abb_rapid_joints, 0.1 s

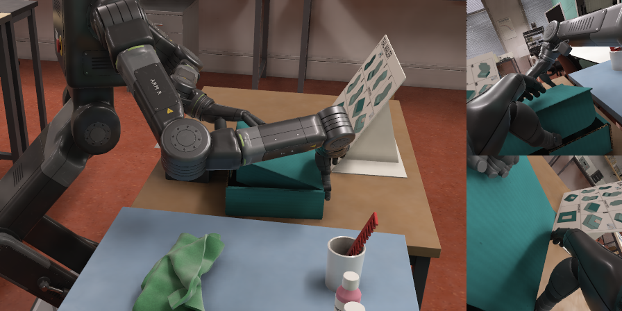R joints 15 55 -2 83 93 -77 -73, 442 -421 820, 14 5 -99, 42 90 11, 96, tips 13 -20 118, 20 116 118, 4 116 119, -13 118 115, -28 114 95. L joints 51 -18 -98 93 -15 -69 96, 272 -350 886, 22 -57 -79, -78 38 -50, 80, tips 15 1 124, 21 -94 126, 4 -94 125, -13 -95 122, -27 -94 107. Torso joints 283. Base. Camera -210 -1507 1468, 33 84 -43, 94 -35 3
T_ROB_R: MoveAbsJ [15.4,54.7,-2.3,83.1,92.7,-76.8,-73.4], vmax, fine, tool0;
T_ROB_R: g_MoveTo 96.0;
T_ROB_R: Set_thumb [12.9,-20.2,117.9];
T_ROB_R: Set_index [20.0,116.1,117.7];
T_ROB_R: Set_middle [3.6,116.2,119.5];
T_ROB_R: Set_ring [-12.7,117.5,115.2];
T_ROB_R: Set_little [-28.4,114.3,95.0];
T_ROB_L: MoveAbsJ [50.8,-18.1,-97.9,92.6,-15.1,-68.6,95.8], vmax, fine, tool0;
T_ROB_L: g_MoveTo 79.9;
T_ROB_L: Set_thumb [15.3,1.0,124.1];
T_ROB_L: Set_index [21.2,-94.0,125.6];
T_ROB_L: Set_middle [4.2,-93.9,125.4];
T_ROB_L: Set_ring [-12.6,-94.6,121.5];
T_ROB_L: Set_little [-27.1,-94.4,107.2];
Set_torso [283.3];
Set_base [0.0,0.0,0.0];

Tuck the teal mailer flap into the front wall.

T_ROB_R: MoveAbsJ [15.2,54.8,-2.2,83.4,92.6,-76.7,-73.3], vmax, fine, tool0;
T_ROB_R: Set_thumb [14.8,-21.4,117.5];
T_ROB_R: Set_index [21.0,116.2,117.3];
T_ROB_R: Set_middle [3.7,116.3,119.5];
T_ROB_R: Set_ring [-12.6,117.5,115.1];
T_ROB_R: Set_little [-27.8,113.7,95.3];
T_ROB_L: MoveAbsJ [52.7,-19.0,-99.1,91.9,-13.3,-69.9,97.0], vmax, fine, tool0;
T_ROB_L: g_MoveTo 65.2;
T_ROB_L: Set_thumb [12.3,-4.0,125.1];
T_ROB_L: Set_index [21.3,-94.8,125.2];
T_ROB_L: Set_middle [4.3,-93.3,125.4];
T_ROB_L: Set_ring [-12.6,-94.8,121.5];
T_ROB_L: Set_little [-27.3,-95.9,107.0];
Set_base [0.2,0.1,0.0];
